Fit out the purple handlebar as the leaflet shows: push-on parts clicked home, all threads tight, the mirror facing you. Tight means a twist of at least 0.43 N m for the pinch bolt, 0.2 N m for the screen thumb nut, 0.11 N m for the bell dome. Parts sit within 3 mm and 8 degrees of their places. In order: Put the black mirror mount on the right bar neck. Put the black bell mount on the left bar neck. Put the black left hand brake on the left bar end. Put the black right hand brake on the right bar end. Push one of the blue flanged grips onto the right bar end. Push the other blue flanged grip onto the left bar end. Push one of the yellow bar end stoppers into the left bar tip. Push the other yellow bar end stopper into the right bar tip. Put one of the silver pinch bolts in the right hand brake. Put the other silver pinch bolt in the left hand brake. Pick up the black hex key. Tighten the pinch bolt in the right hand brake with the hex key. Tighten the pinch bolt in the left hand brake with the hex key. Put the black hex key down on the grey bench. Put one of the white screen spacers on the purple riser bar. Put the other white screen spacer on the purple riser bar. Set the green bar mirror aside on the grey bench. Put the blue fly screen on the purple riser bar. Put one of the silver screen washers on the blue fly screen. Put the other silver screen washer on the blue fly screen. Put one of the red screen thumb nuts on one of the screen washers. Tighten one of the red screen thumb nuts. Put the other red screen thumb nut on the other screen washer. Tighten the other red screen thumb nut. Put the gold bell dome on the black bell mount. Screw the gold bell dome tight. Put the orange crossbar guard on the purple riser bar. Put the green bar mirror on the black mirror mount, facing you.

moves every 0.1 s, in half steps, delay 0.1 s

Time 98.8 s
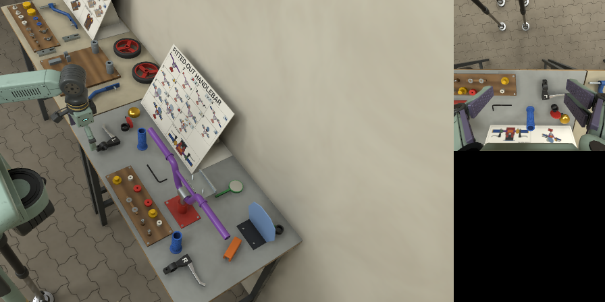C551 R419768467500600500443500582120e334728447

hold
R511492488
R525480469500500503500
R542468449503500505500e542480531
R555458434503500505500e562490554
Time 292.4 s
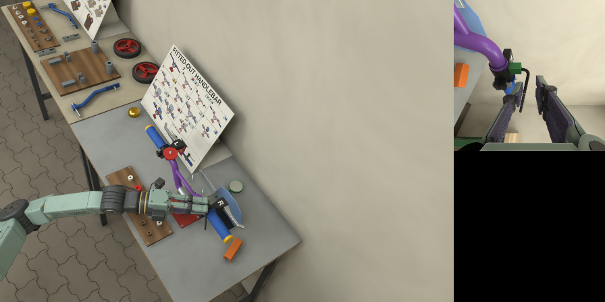C551 R517753398600505500505400499024e379797405

R502486504514490560500
R510484504518490567500
R510484504517492566500
R509484505516494567500
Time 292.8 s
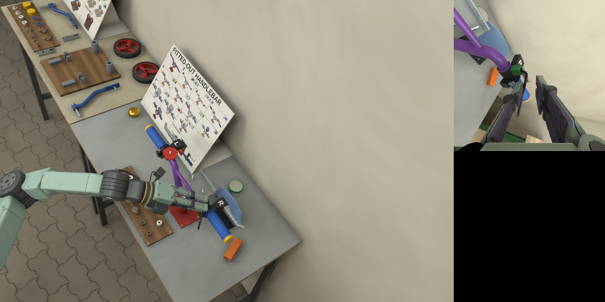C551 R516750399589544509545411490024e384766412

R509486505514496569500
R509486505513496567500
R509484505510498567500
R510482504509500569500
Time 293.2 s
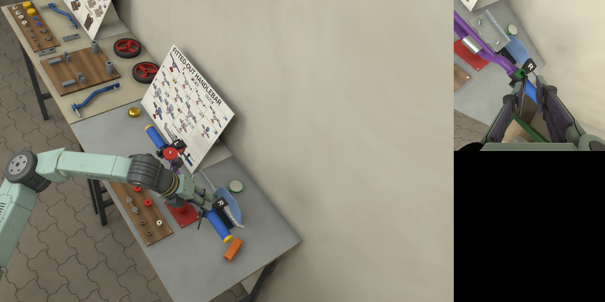C551 R518747400558580518582445484024e402736407

R510484504508500566500
R509494505506500553500
R506508508504500541500
R502514510503500524500
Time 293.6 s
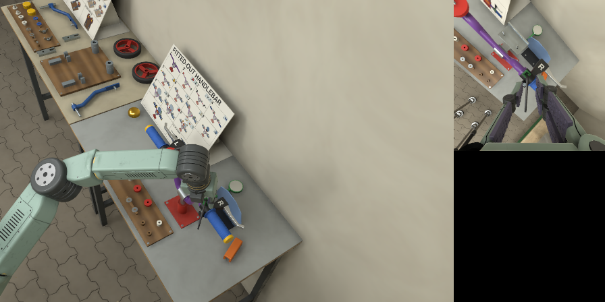C551 R520744400516596522598488482024e427721390

R503510505502500513500
hold
hold
hold
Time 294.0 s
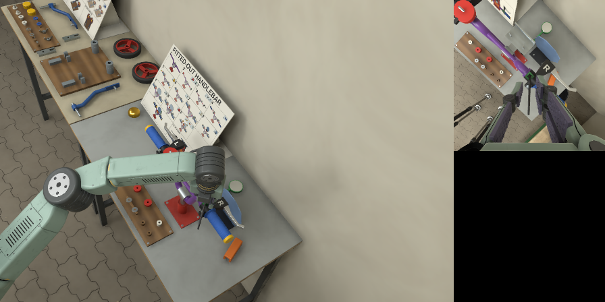C551 R520745402504597523598500482024e434721385

hold
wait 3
R502502501
hold
hold
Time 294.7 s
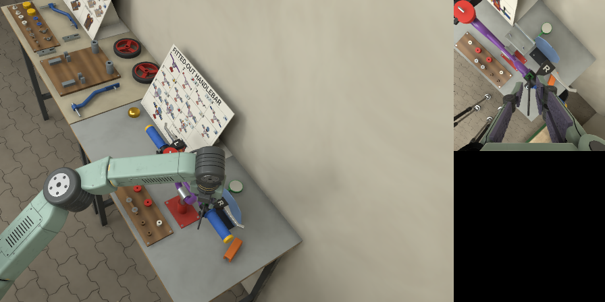C551 R520746402504597523598500482024e434721385

hold
R500510503500502503500
R503518505500506503500
R503522505
R502516504
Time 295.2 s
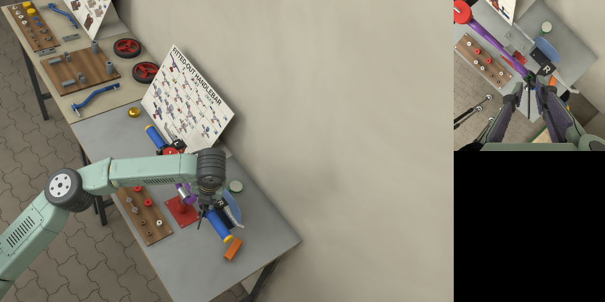C551 R520748402504597523598501480024e435722385

R500514506
R500512506
R500508503
hold
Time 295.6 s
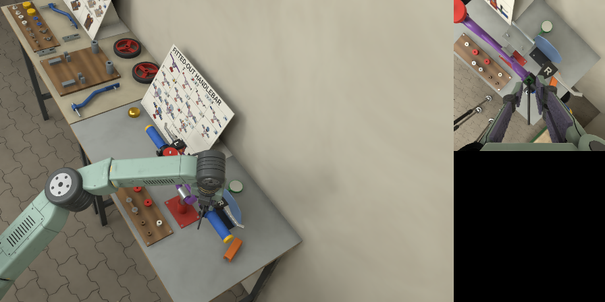C551 R521751404504597523598501479024e434724387

R500500500502500501500
hold
hold
R500500500500500500476
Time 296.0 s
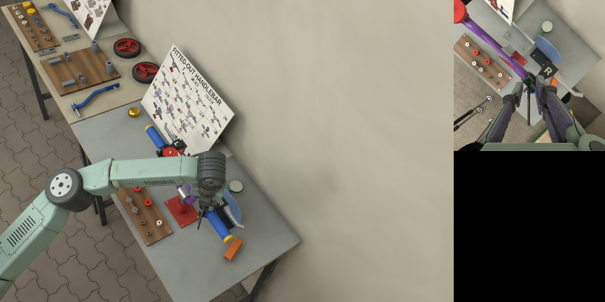C551 R521751404503597524598502479024e434724387

hold
hold
hold
hold
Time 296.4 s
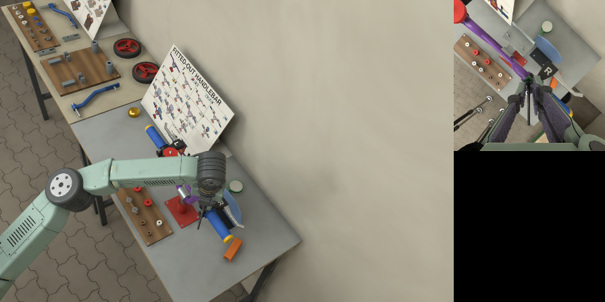C551 R521751403503597524598502479008e434724387

hold
hold
hold
hold
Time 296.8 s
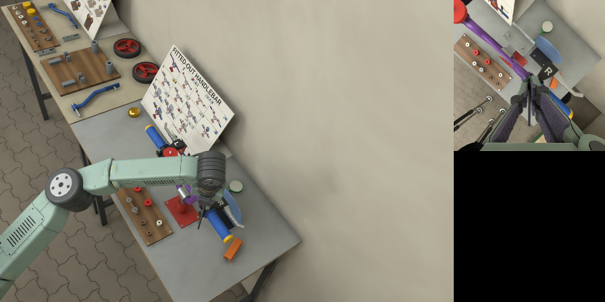C551 R521751404503597524598502479004e434724387

hold
R500492497
R500484497
R498472496
R500468497
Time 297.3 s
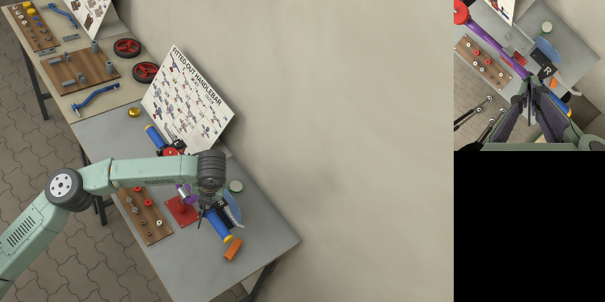C551 R521749403503597524598502479004e434723386

R500476497
hold
hold
hold
B502500500
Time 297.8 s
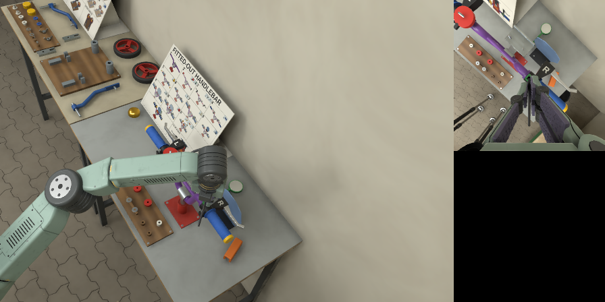C551 R521745403503597524598502479004e435721384

B510500500
B523499500
B532499500
B531500500
